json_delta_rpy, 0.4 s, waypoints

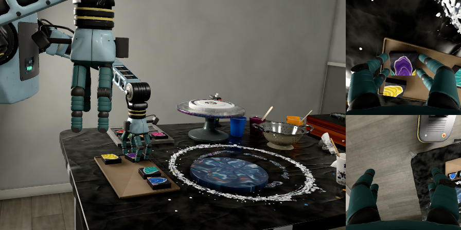R 319 -429 308, 0 0 -100, 0 100 0, 112, tips 19 -66 131, 19 66 131, -19 66 131, -19 -66 131. L 415 169 23, 0 0 -100, 52 -86 0, 61, tips 19 39 131, 19 -38 131, -19 -39 131, -19 39 131. Base. Camera 365 -987 440, 15 96 -23, 99 -14 6

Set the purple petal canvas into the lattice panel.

{"right": {"position": {"x": 0.0, "y": 0.0, "z": -0.1}}, "left": {"position": {"x": 0.1, "y": 0.0, "z": 0.2}, "grip": 0.45, "thumb": {"thumb_x": 0.0, "thumb_y": -5.0, "thumb_z": 0.0}, "index": {"index_x": 0.0, "index_y": 7.0, "index_z": -0.5}, "middle": {"middle_x": 0.0, "middle_y": 7.1, "middle_z": -0.5}, "ring": {"ring_x": 0.0, "ring_y": -7.0, "ring_z": -0.5}}, "base": {"forward": -0.2, "left": 0.1, "turn_left": 0.0}}
